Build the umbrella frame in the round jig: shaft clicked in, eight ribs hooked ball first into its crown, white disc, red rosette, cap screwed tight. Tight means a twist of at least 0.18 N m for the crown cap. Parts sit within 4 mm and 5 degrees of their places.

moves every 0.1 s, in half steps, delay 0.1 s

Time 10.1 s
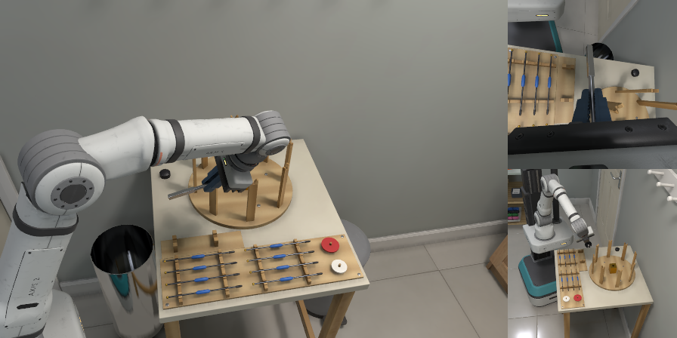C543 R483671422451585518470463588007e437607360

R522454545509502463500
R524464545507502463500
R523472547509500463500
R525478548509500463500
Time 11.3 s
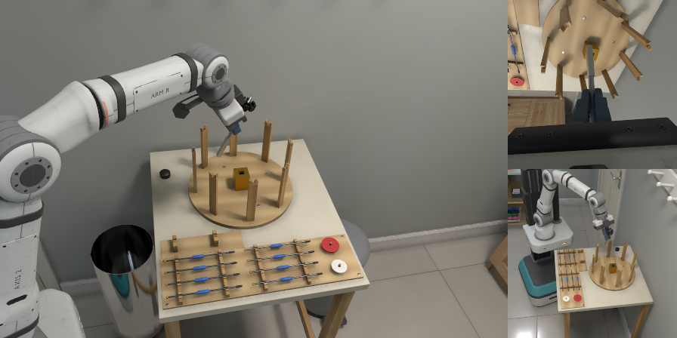C543 R498655453530589535447485583007e422602361

R523494547507500463500
R522506545505502464500
R517520539504502468500
R511546530503500478500
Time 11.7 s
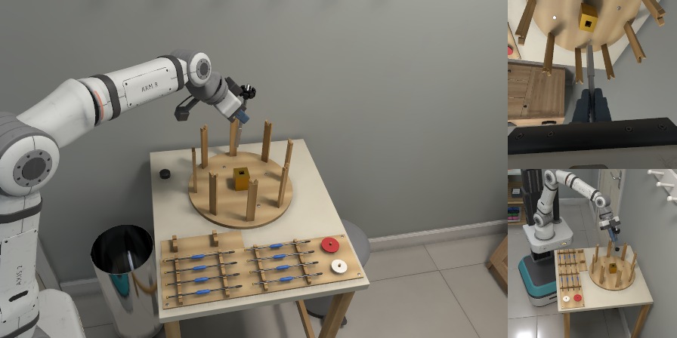C543 R503655463552576538445496583007e420603364

R506568516503498486500
R502580507
R500582500500500498500
R500566498
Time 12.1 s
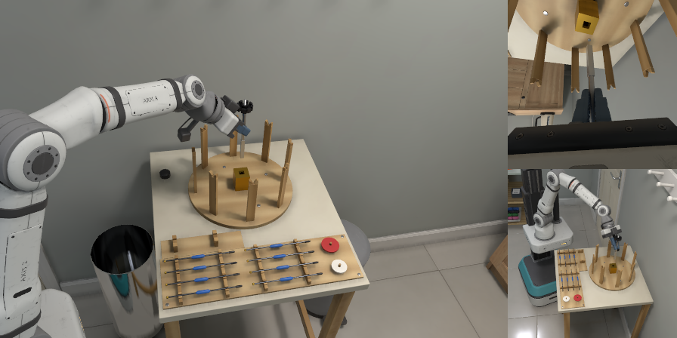C543 R504670466559570540444500583007e421604368

R498544500
R498520500
hold
hold
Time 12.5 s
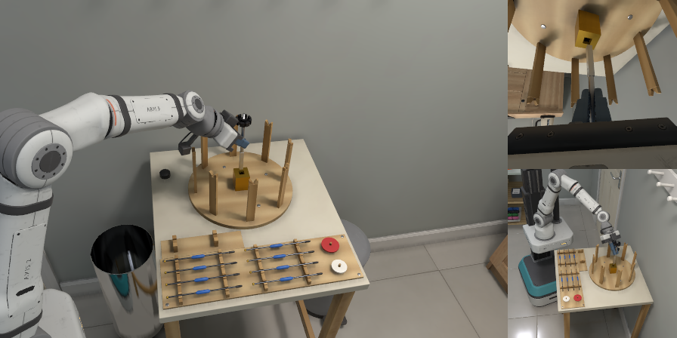C543 R504678466559570540444500583007e422605370

R500498498
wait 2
R500512498
R503524497
R502532499
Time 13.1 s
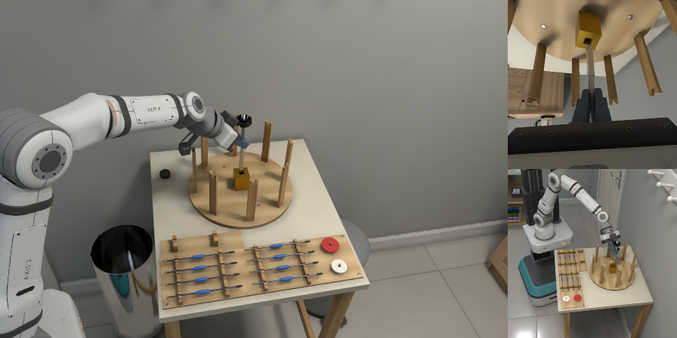C543 R504678466559570539445500583007e423605370

R500534500
R500546500
R500558500
R502552500
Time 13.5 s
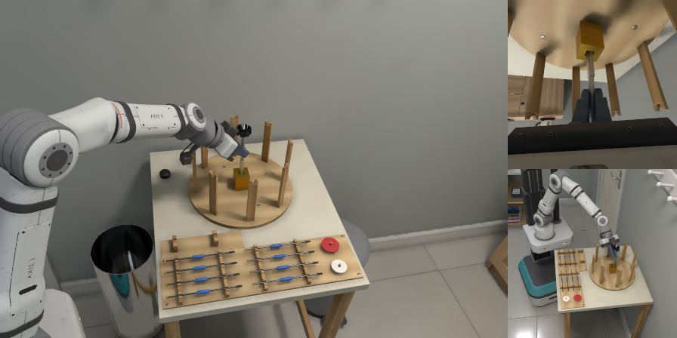C543 R505687466559570539445500583008e424607373

R502536500
R503526503
R505526503
hold
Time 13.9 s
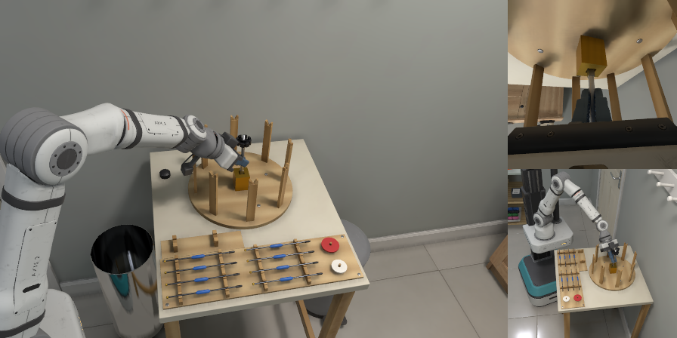C543 R505694466559570540444500583008e426608376

R505524503
hold
hold
R504518501
R502510500
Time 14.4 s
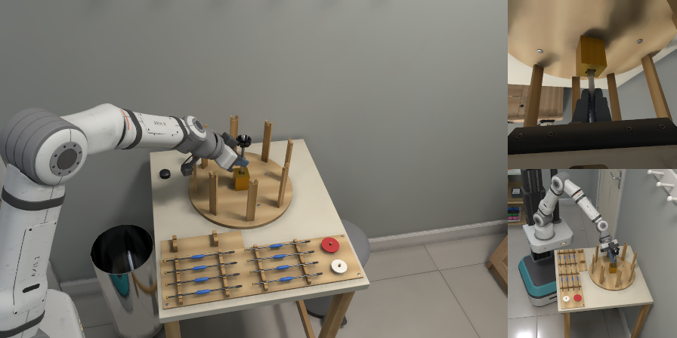C543 R505695466560570540444500583008e426609376

R500504498
R499498498
R497496497
hold
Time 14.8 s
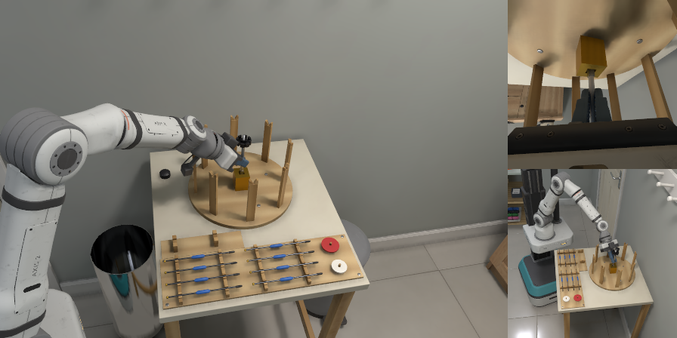C543 R505695466560570540444500583008e426608375

hold
R499496498498500501512
hold
hold
hold
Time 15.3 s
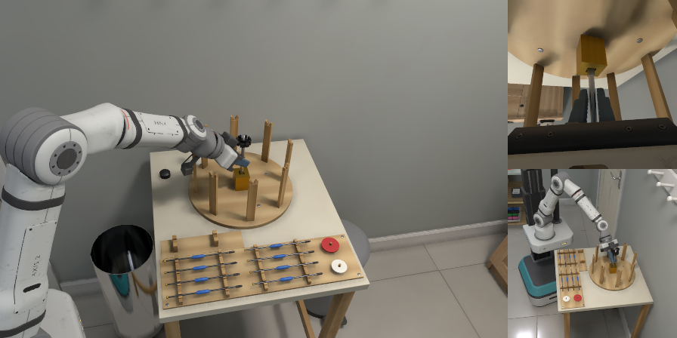C543 R505694466560570540444500583014e426608375

hold
R498502500
R493494496
R484482490
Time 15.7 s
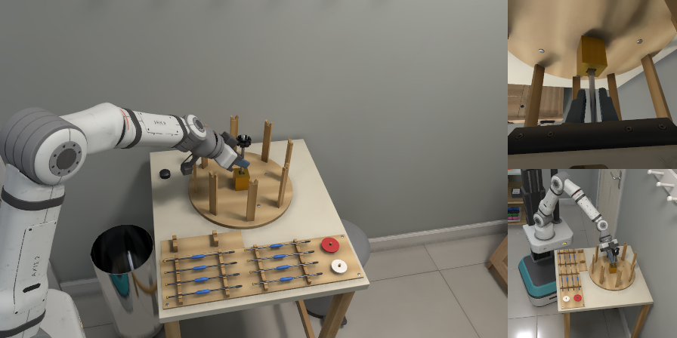C543 R505694466559570539445500583020e426608375

R472464480
R458446471500502500500
R458436471499504504500
R472436480499508506500
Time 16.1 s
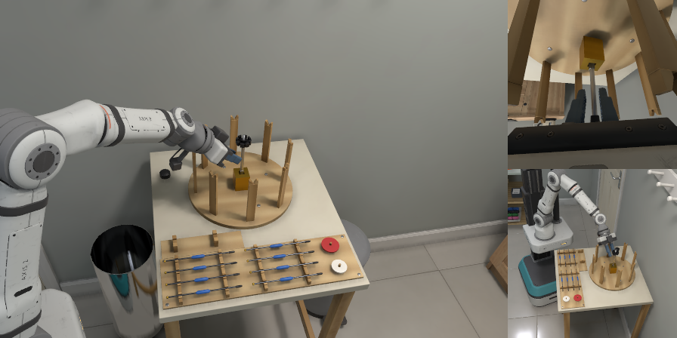C543 R498685461559571539445500584020e420604369

R495448478498510508500
R514462462498512510500
R534474440498512510500
R547488421496512509500
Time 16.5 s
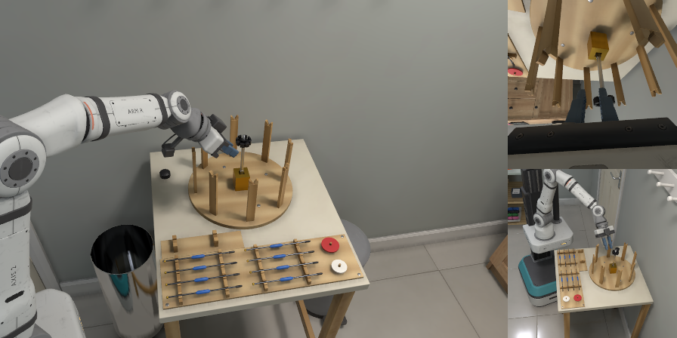C543 R498675454557575533452498588020e416601362

R555496407496512509500
R556498403496512509500
R556502403496512507500
R556508403496512507500
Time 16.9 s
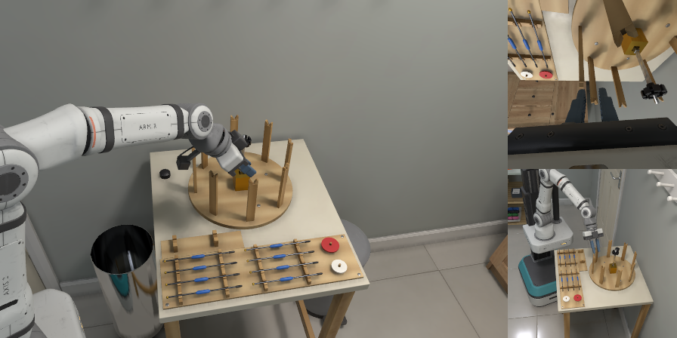C543 R509674434555580526460497591020e417600355

R553522406496514507500
R546546417496514507500
R535574437496514509500
R521594458496514509500
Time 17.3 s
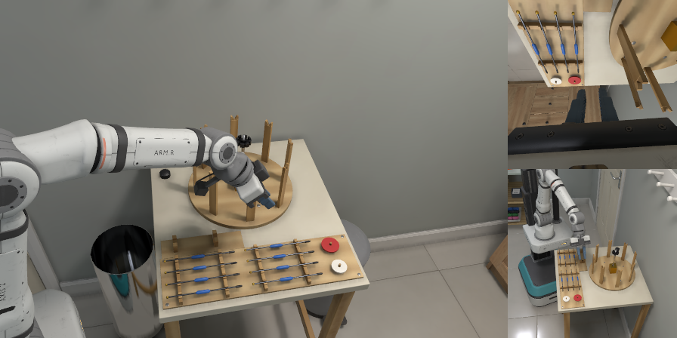C543 R520681415552583519469498595020e420599351

R510602478494514507500
R502600490495512505500
R499582498497508503500
R498554500500506502500
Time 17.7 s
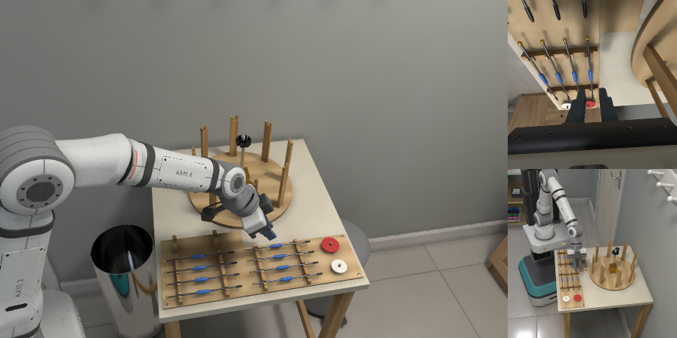C543 R522700411549586512477499597020e429603357

R498530500
hold
hold
R500498500
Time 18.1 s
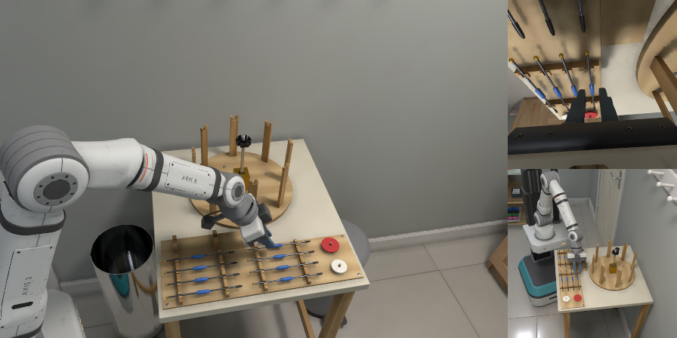C543 R522709411549587511480499598020e432605359

hold
R502504500
R508512502
R514520502
R518528503
